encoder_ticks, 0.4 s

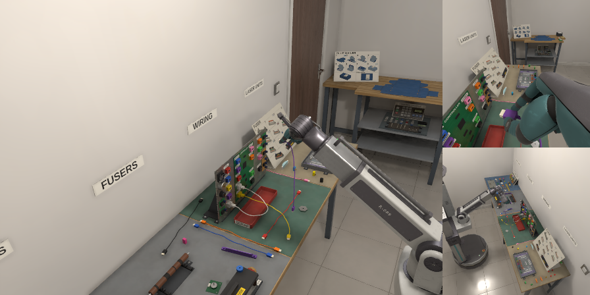R joints 15 123 116 -41 -88 98, 621 -284 1283, 60 -23 -77, -36 -93 0, 0, tips 18 33 122, 16 59 122, 7 33 70, -7 29 64, -17 31 56. Torso joints 601. Base. Camera 373 1015 1964, 34 -81 -47, -93 -35 -6
2218,3448,116,1583,1048,3163,0,18,33,122,16,59,122,7,33,70,-7,29,64,-17,31,56,601,0,0,2048

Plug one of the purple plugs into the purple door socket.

2077,3424,157,1435,878,3355,0,19,45,117,18,48,118,7,33,71,-8,29,64,-16,31,57,601,0,0,2048
